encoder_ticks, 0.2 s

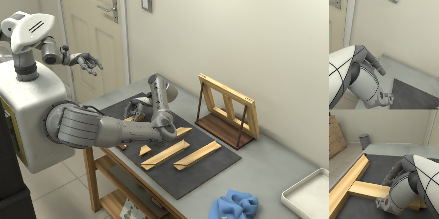R joints 58 6 -49 66 97 -81 -21, 518 159 28, -63 1 -78, 2 100 0, 14, tips 15 30 133, 17 72 135, 7 48 68, -11 47 60. L joints -22 99 -3 111 -111 1 -92, 524 420 180, 43 -70 -57, -85 -52 0, 29, tips 14 -20 134, 16 -82 135, 7 -47 81, -11 -43 71. Torso joints 665. Base. Camera -292 -1088 1089, 53 64 -56, 77 -63 0
2703,2116,1490,2793,3149,1130,1814,14,15,30,133,17,72,135,7,48,68,-11,47,60,1800,3170,2008,3317,788,2062,1002,29,14,-20,134,16,-82,135,7,-47,81,-11,-43,71,665,0,0,2048

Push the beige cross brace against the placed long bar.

2701,2116,1489,2796,3149,1131,1816,5,15,31,133,17,71,135,7,48,68,-11,46,60,1800,3170,2009,3316,788,2062,1002,28,14,-20,134,17,-82,136,7,-47,81,-11,-43,71,664,0,0,2048
